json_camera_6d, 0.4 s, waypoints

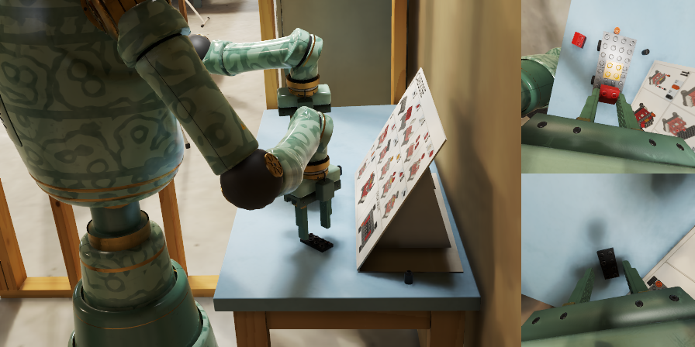R 108 108 1314, 8 90 42, 76 -33 56, 51. L 98 -75 1456, 6 85 53, 100 -8 1, 31. Base. Camera 1440, -8 -90 -42
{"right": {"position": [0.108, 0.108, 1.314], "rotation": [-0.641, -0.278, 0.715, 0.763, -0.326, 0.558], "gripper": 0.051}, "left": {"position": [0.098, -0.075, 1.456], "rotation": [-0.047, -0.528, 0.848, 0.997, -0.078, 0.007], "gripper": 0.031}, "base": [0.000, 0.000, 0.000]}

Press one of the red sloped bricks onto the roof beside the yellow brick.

{"right": {"position": [0.108, 0.107, 1.315], "rotation": [-0.641, -0.279, 0.715, 0.763, -0.326, 0.558], "gripper": 0.051}, "left": {"position": [0.099, -0.063, 1.468], "rotation": [-0.048, -0.530, 0.847, 0.996, -0.088, 0.002], "gripper": 0.000}, "base": [0.000, 0.000, 0.000]}
